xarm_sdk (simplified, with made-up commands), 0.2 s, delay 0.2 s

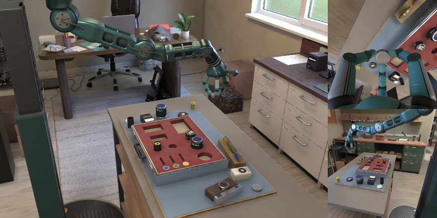R 712 -123 223, 0 0 -100, -99 -15 0, 35, tips 0 -26 152, 23 13 151, -22 13 151. Base. Camera 15 -1437 885, 28 85 -45, 95 -32 -1
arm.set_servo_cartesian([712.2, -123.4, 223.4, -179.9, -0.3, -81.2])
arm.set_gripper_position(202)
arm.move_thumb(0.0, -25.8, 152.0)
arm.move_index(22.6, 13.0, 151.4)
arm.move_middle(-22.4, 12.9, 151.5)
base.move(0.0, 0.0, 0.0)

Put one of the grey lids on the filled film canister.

arm.set_servo_cartesian([674.7, -137.5, 214.5, -179.8, -0.3, -81.2])
arm.set_gripper_position(116)
arm.move_thumb(0.0, -21.0, 150.5)
arm.move_index(17.4, 10.1, 149.4)
arm.move_middle(-16.1, 9.9, 149.3)
